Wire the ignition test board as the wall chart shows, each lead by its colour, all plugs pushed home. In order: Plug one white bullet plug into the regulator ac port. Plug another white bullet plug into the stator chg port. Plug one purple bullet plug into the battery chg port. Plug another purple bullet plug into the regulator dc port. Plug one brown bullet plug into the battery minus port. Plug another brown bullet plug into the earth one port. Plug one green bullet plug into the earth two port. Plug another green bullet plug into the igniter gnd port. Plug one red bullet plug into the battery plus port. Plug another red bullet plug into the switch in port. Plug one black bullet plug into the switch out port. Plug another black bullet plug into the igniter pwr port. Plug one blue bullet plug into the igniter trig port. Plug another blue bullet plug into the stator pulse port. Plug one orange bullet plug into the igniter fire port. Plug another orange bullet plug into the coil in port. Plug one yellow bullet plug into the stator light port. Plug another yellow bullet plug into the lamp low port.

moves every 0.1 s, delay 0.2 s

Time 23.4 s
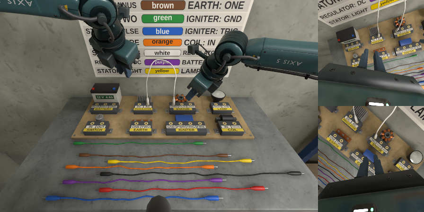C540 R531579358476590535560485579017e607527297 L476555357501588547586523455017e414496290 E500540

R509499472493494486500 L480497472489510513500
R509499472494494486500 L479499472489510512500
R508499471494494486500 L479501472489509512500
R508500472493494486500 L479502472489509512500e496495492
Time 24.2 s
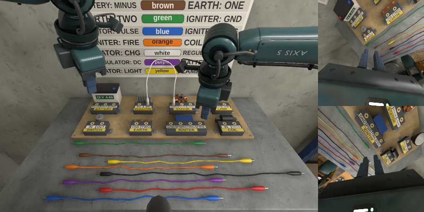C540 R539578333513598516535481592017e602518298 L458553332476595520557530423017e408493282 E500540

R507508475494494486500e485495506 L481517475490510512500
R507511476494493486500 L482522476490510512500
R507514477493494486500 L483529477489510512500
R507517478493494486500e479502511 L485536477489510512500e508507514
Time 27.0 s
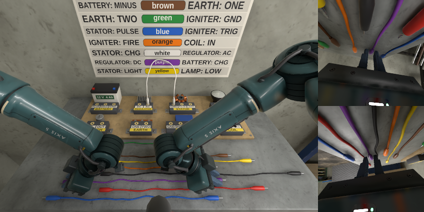C540 R548614303571571502498499600013e569531313 L436615302429570499503501400012e418527306 E500540

hold
hold
R498494504502502503500 L500493504502498497500
R495484508504505506500 L501486508504496494500
R491471512507508509500 L503479512505495491500
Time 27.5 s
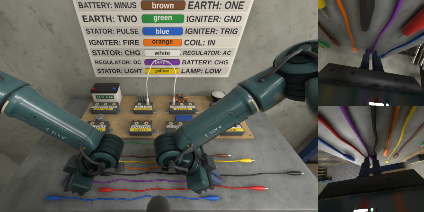C540 R548614303570571502499499600010e569531313 L436614302429571499503501400010e418527306 E500540

R488462515509509511500 L503474515507493488500
R487459517510510512500 L504471517508492487500
R486460518510510512500 L504472518508493487500
R484465519510510512500 L504475520508493488500
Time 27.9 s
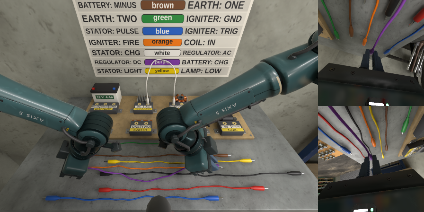C540 R543600309559581503511488599010e576522310 L437604308442581500513509401010e409519299 E500540

R482469521510510512500 L504478522508492487500
R480475524510510511500e503485493 L505482524508492487500
R477479526510511512500 L505484527508493487500
R475483527510510512500 L505487528508493487500
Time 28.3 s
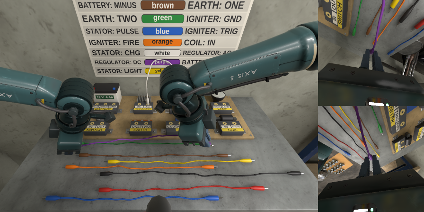C540 R536585317544590507530478593010e582513306 L439593317459591505527517405010e398515290 E500540

R474485529510510512500 L506489530508493487500e492500492
R473488530510510512500 L506491531508493487500
R471490531511510512500 L506492532508492487500
R470492531511510512500 L506493533508492487500
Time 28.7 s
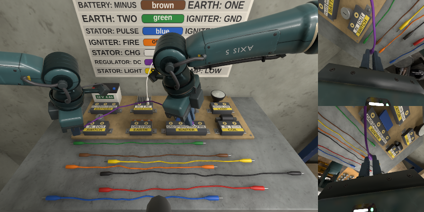C540 R525578330529595515549472583010e581510305 L441587329476596512541522411010e393515285 E500540

R470494532510510512500 L506494534508493487500
R469495533510510513500 L506495535508493487500
R468496533511509513500 L506496535508493487500
R469497533511510512500 L506497535508492487500
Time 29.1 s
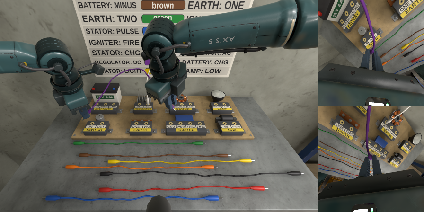C540 R511574344515595526566471569010e575511306 L443585344494597522555522420010e391517284 E500540

R470498533510510512500 L506497534508492487500e501505503
R471500533510510512500 L506497533509493487500
R472502532511510512500 L506498533509493487500
R472504531511510512500 L506500532508493487500
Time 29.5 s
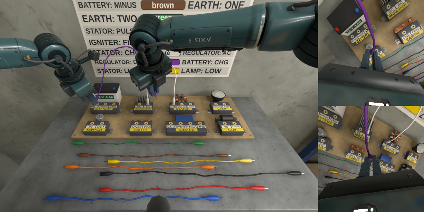C540 R498573358502592539581475554010e567514309 L446583359509594534568519430010e391521285 E500540

R474507530510510512500 L506502531508492487500
R478512528511510512500 L506506529508492487500
R482520526511509512500 L506510526508493487500
R489532521510509512500e491519504 L506517520508493487500
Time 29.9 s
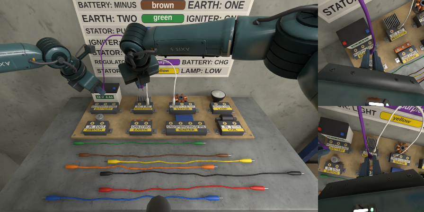C540 R486575372493584553592484536010e558519310 L448583374522585547579512440010e392525288 E500540

R495541517510509512500 L506523515508493487500
R498542511508507509500 L505525510506495490500e499514501
R500535506505505506500 L503523506504497493500e501509502
R501524503 L502518503502498496500e502508503
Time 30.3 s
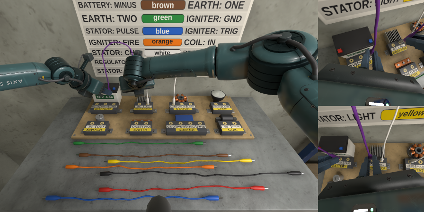C540 R482589381487573567598497522010e554527312 L450592382532574559586503450010e392532289 E500540

R501514501501501501500 L500513501
R500506500 L500506500
hold
hold
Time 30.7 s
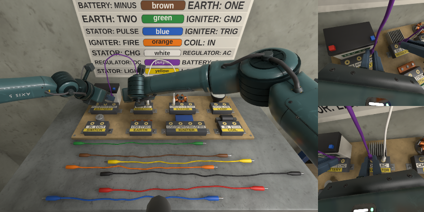C540 R482599382487571570598500518010e553535313 L451599383534571562588500452010e392536290 E500540

hold
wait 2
R500501500 L500501500
R500504500 L500503500
R500507500 L500506500
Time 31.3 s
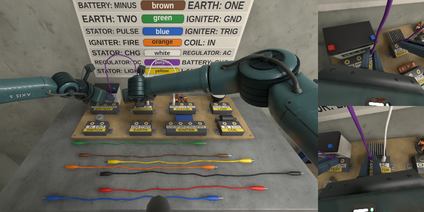C540 R482599382487571570598500518010e552535313 L451599383534571562588500452010e392537290 E500540

R500509500 L500508500
L501506500
L500503500
R500503500
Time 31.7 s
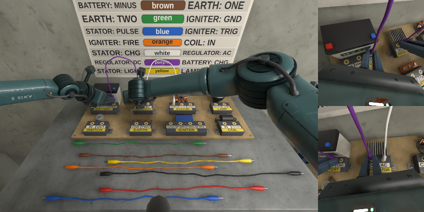C540 R482601382487570570598500518010e552537313 L451602383534571562588500452010e393538291 E500540

hold
R500504500 L500502500
R500509500 L500508500499500501500
R500515500498500500500 L500514500
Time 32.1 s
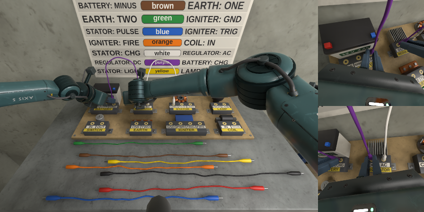C540 R481602382487570570598500518010e552537313 L451602383534570562588500452010e393538291 E500540

R500518500497500499500 L500517500498500501500
R500522499496500499500 L500520500497500501500
R500521499 L500519500
hold
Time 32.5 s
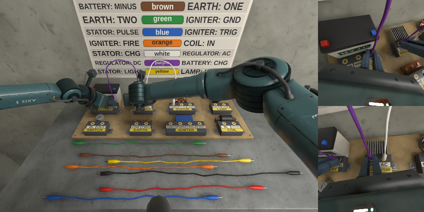C540 R481604383487570570598500518010e551539314 L451604384533570563588501452010e393539292 E500540

hold
hold
hold
hold
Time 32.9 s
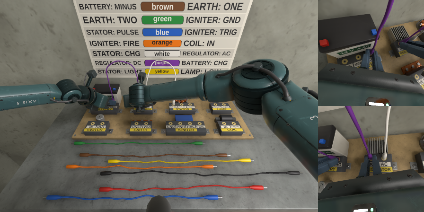C540 R481605383487570570598500518010e551540314 L451605385534570563588501452010e393540293 E500540

R500517500
R500518500
hold
hold
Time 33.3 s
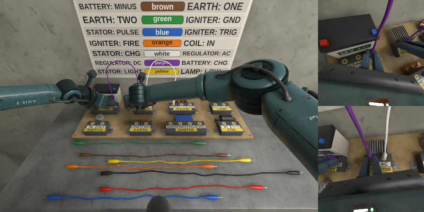C540 R481605383487570570598500518010e551540314 L451605385534570563588501452010e393540293 E500540

hold
R500508500497500500500 L500508500497500501500
R500500500498500500500 L500500500498500500500
R500499500499500500500 L500499500499500500500
L500498500
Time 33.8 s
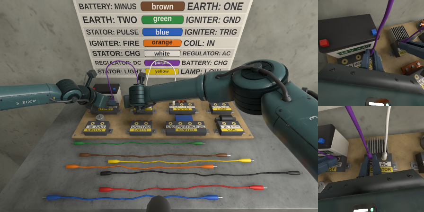C540 R481605383487570570598500518010e551540314 L451605384534570563588501452010e393540292 E500540

hold
hold
hold
R500499500500500500510 L500498500500500500510
R500499500500500500507 L500498500500500500507
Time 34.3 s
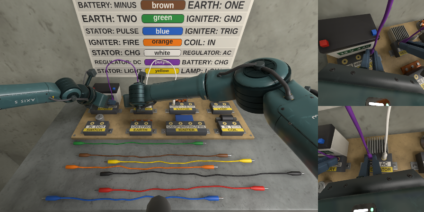C540 R482605382487571569598500518010e552539313 L451604383534571562588500452010e393539291 E500540

R500500499
hold
R501499499 L499500499
R502491493 L496492493
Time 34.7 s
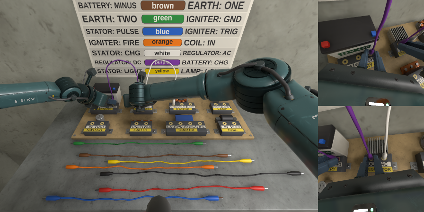C540 R481605382487571569598501518017e552539313 L451604383534571562588500452017e393539291 E500540

R503480487 L494481488
R505467482499499498500e513472499 L492467484500501502500e487482483
R507457481498498497500e514464496 L491457483499502504500e487477483
R509450485496496495500 L493452486497503505500
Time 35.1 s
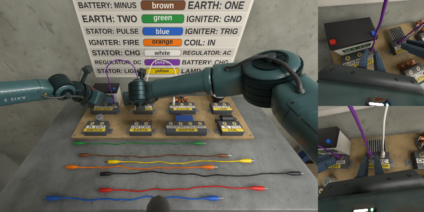C540 R483599378487571569598500518017e554535313 L449598380533571562588500452017e390537288 E500540

R509449490494495494500 L496451490496504507500
R511449492494494493500 L498451492495505508500
R514451491493493492500 L498452491494505509500
R519457486492492490500 L498458487493506511500
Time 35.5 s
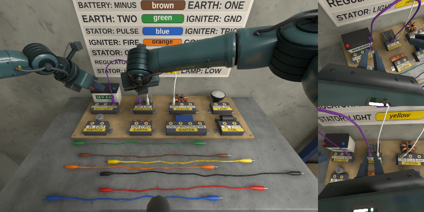C540 R486577372488576564597494525017e561520311 L447576374530576557585506448017e386528282 E500540

R525465483490491488500 L497466483493507513500
R529474480490490488500 L496475480493507513500e508479500
R532480479490490488500 L496482479492507513500
R533487478490490488500 L496487477492508514500
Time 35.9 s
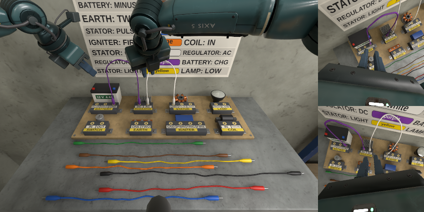C540 R496559365493585552591483539017e567510307 L446559367522586546578514438017e389519282 E500540

R534491477489490488500 L496491477492508514500
R535494476489490487500 L495494476492507513500
R535496476490490487500 L495496476492507513500
R535498476490490488500 L495498476492508513500
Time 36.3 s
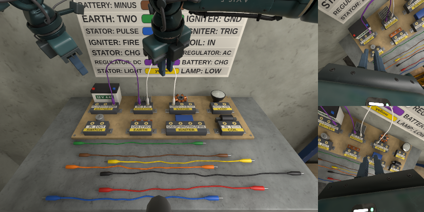C540 R511553355502592538579475556017e577505303 L444553357508594533566520428017e392512282 E500540

R536499476490490487500 L496500475492508514500
R535501477490491487500 L496501476492507514500
R535504477489491487500e515496492 L495502477492507513500e507489500
R533506478489490488500 L495505477492507513500
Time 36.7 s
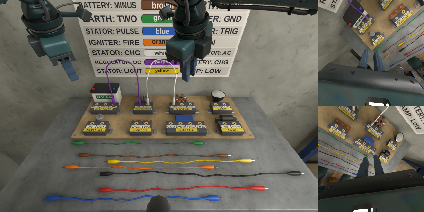C540 R526552344516595526564470571017e585503300 L442552346491597522552523418017e394508281 E500540

R531508479490490488500 L496508478492508513500
R530511481490490488500e510500494 L497512480492508513500
R528514482490490488500e505494493 L496515482492507513500
R525519483490490487500e503496496 L496519483492507514500
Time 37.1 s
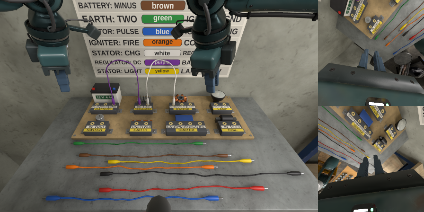C540 R541555335530594515546472584017e592503297 L441555336474596512538522410017e396504282 E500540

R522524485490490488500e499498499 L497524484492508513500
R519531488489491488500e494500503 L498531487492508513500
R516537490490491488500e490506509 L498537489492507513500
R512545492490490488500 L499544491492507513500
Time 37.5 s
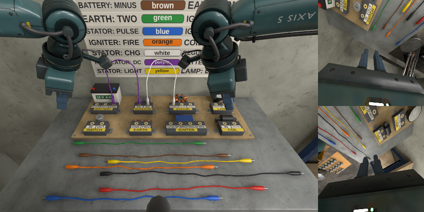C540 R552564328546589507528479594017e594501294 L439564329456590505523517404017e400504285 E500540

R509549494490490488500 L500549494492508512500
R508552496490490488500 L500551495492508512500
R507550496491491489500 L499549495493507512500e527522525
R505540497493492492500 L500540496495506509500
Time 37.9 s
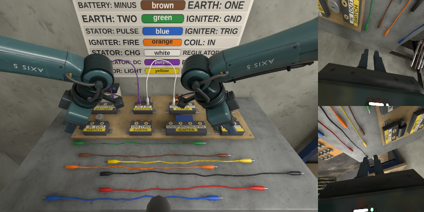C540 R557585325562579501510490599017e588507301 L439585325439579501509508401017e408510295 E500540

R503528498495494494500 L501528498496504506500
R502515498e497513505 L500514499498502503500
Re501506501
R500500500500500500500 L500500499
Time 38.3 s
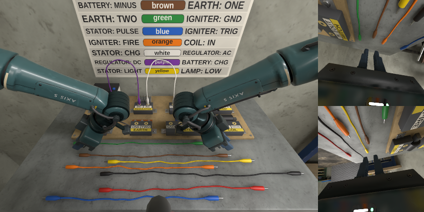C540 R559601323571571501499500600017e580518308 L439600324429571500501500400017e418519304 E500540

L500500499500500500500
R500502500 L500502500
R500513501 L500513500500499500500
R499524501 L500525499500498500500
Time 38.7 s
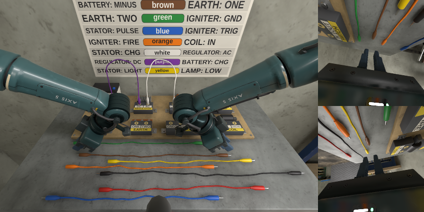C540 R559601324571571501499500600017e580519308 L439600324429570500501501400017e419520305 E500540

R499526501 L499526499
R500521500 L500521500500499500500
R500515500 L500515500
R500511500 L500512500
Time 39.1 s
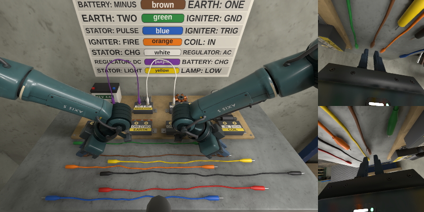C540 R559610324571571501499500600017e578525310 L439610324429570499503500400017e420525307 E500540

R500507500 L500507500
hold
hold
R500499500500500500483 L500500500500500500483
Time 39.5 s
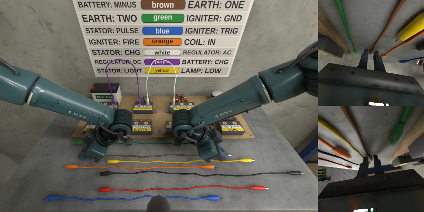C540 R559614324571571501499500600017e577528311 L439614324429570498503500400017e422529308 E500540

hold
hold
hold
hold
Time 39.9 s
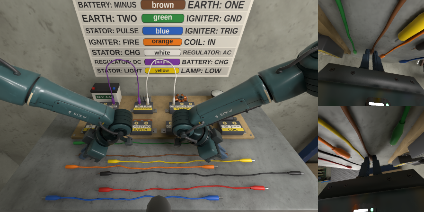C540 R559614324571571501499500600010e577528311 L439614324429570498503500400010e422529308 E500540

hold
R497494501502502503500 L500491502502498497500
R494487502503503506500 L501481505505495494500
R491478504505505510500 L501471507508492491500
R489473505507507512500 L501465509509491490500e478475484
R488471505508508513500 L501461510510490489500e477474481
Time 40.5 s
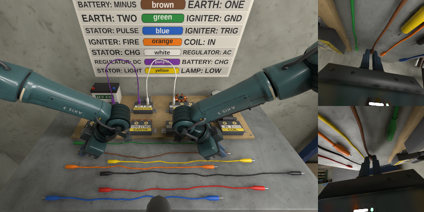C540 R558611324567574501502497600010e579526310 L439610325432573498507504400010e418526306 E500540

R487472506507508513500 L501462512510490488500
R484474507507508513500 L501466514510490488500
R481477508508508513500 L501470515510490489500
R478481509508507513500 L502475518511490489500
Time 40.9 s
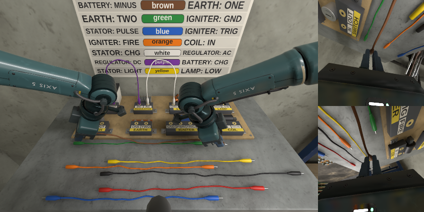C540 R553601326554584503513489599010e588518306 L439596328444583501520515403010e408516298 E500540

R474484509507507513500 L502479520511490489500
R471487510507508513500 L502483521510490488500
R469489511508508514500 L502485523510490488500
R468491512508507514500 L502488524510490488500
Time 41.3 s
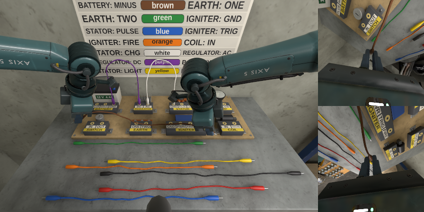C540 R543590330535593508529481594010e591515303 L440582337460591508541526412010e401513292 E500540

R466492512507507513500 L502490525511490488500
R464493512507507513500e489498504 L502493526511491489500
R464494513508507513500 L502494527510490489500
R463495513508508513500 L503494527510490488500
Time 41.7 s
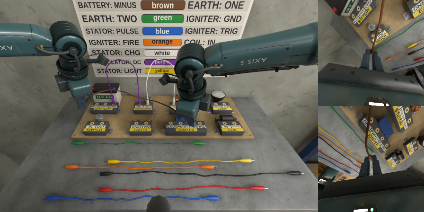C540 R528586335516597516544478587010e589515304 L441577347476595518559529425010e397514289 E500540

R461497513508508514500 L503495528511490488500e497503498
R462497513508507514500 L502497528511491488500
R463496513508507513500 L502497527511491488500
R464497513508507513500 L502499526510490488500
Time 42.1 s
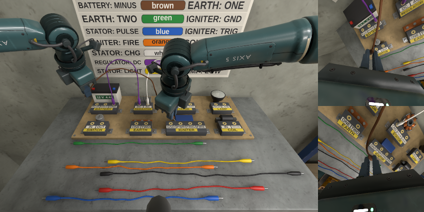C540 R512584341499596526558479579010e583515306 L441574359489595531574529440010e396515288 E500540

R465499513508507514500 L502501526510490488500
R467501513507508514500e486504504 L501504525511490488500
R469502511507508513500e486505504 L501505523511490489500
R473505510508507513500e488510505 L501510521510490488500
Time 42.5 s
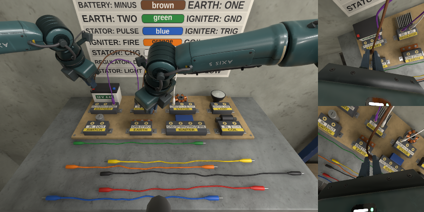C540 R496582347484591539570483569010e576518309 L442574371500590544587522456010e395519289 E500540

R478510510508507513500e492513505 L501518518510491488500
R487518508508508513500 L500531513511491488500
R494524505508507513500 L499541507510491489500
R498525503506505510500 L500541503508492491500
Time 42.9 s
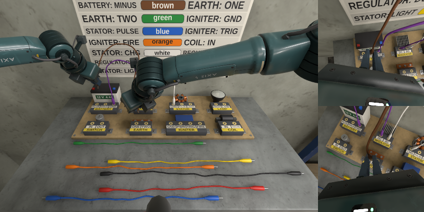C540 R483585351471581551580491559010e571522311 L442579381507581559595512473010e393524289 E500540

R499523501504504507500 L500534501505495493500e498519501
R500518500502502504500 L500523500e500509501
R501512500 L499514500501499499500
R501506501 L501506500
